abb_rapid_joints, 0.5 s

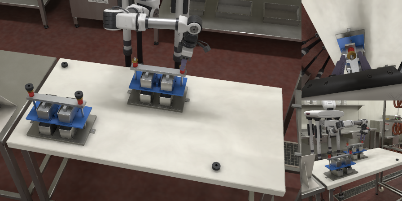R joints 19 112 -80 112 -66 101 2, 568 247 1025, 1 -17 -99, 100 5 0, 39. Torso joints 607. Base. Camera 1965 420 2140, -70 -17 -69, -22 98 -1
MoveAbsJ [19.1,111.8,-79.8,112.1,-65.9,100.6,2.1], vmax, fine, tool0;
g_MoveTo 38.6;
Set_torso [606.6];
Set_base [0.0,0.0,0.0];

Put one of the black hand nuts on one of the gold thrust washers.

MoveAbsJ [19.5,114.4,-74.9,102.9,-63.5,106.4,-7.1], vmax, fine, tool0;
g_MoveTo 55.6;
Set_base [-0.1,0.0,0.0];
